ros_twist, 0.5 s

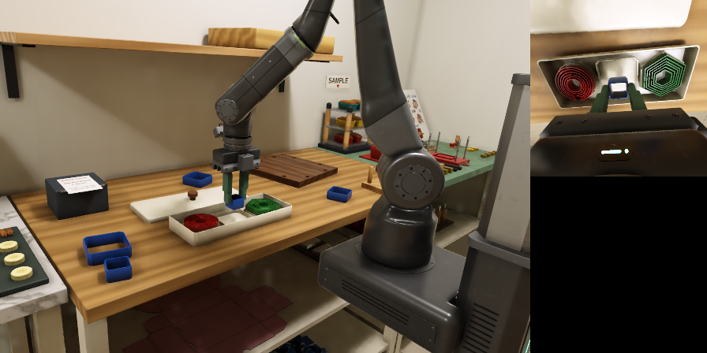R 401 182 931, 0 0 -100, -1 -100 0, 34. Base. Camera -310 741 1270, 70 -65 -30, -66 -75 6

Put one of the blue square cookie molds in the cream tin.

twist: {linear: {x: 0.000, y: 0.002, z: -0.069}, angular: {x: 0.00, y: 0.00, z: 0.00}}
gripper: {position: 0.030}
cmd_vel: {linear: {x: 0.000, y: 0.000}, angular: {z: 0.000}}
